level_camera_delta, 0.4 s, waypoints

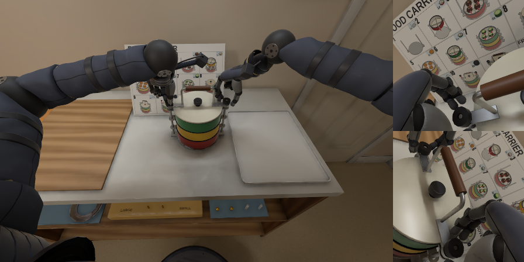R 105 348 462, 0 100 0, -75 0 66, 35, tips 15 22 125, 24 72 126, 6 72 126, -10 40 66, -22 39 60. L -96 350 454, 0 100 0, 32 0 -95, 35, tips 15 -22 125, 23 -72 126, 7 -71 125, -10 -40 66, -21 -39 59. Base. Head 12 48. Camera 1385, 0 74 67, 100 0 0

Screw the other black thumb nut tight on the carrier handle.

R501501500500500500486t500510500i500490500m500490500r500500500l500500500 L500500500500500500486t500490500i500510500m500509500r500500500l500500500 B500500500
